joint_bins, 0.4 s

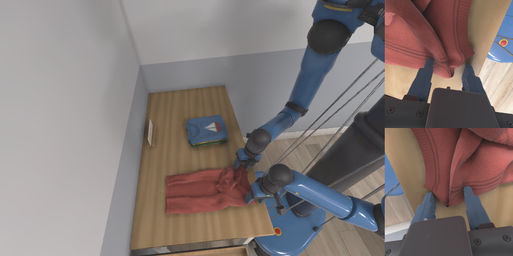R joints -36 -15 122 -7 -96 -54, 333 -67 21, 21 0 -98, 98 -2 21, 47. L joints -32 -19 125 -6 -95 -60, 323 95 20, 20 0 -98, -98 1 -20, 47. Torso joints 661. Base. Camera 563 336 815, -2 -65 -76, -99 11 -6

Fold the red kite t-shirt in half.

129 129 126 128 129 128 129 128 128 128 128 129 128 128 128 128 128 128
